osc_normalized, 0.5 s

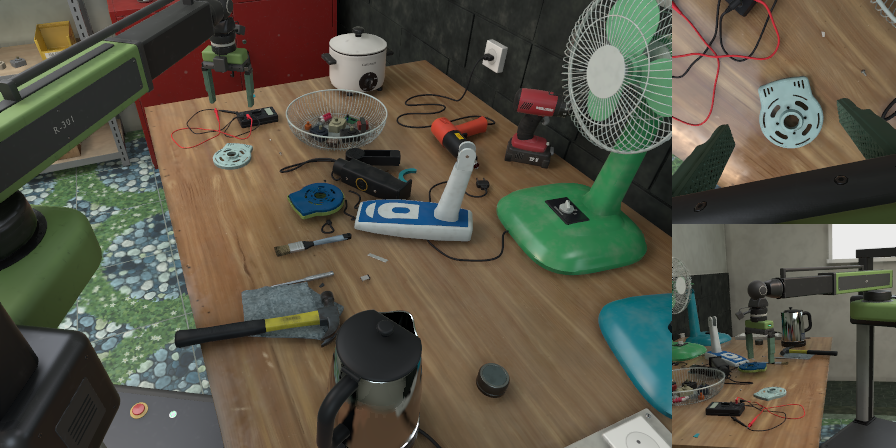R 818 -129 163, 0 0 -100, -8 -100 0, 103. Camera -414 -572 793, 75 9 -65, 12 -99 0

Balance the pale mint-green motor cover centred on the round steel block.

[0.000, 0.001, -0.312, 0.000, 0.000, 0.000, -0.87]
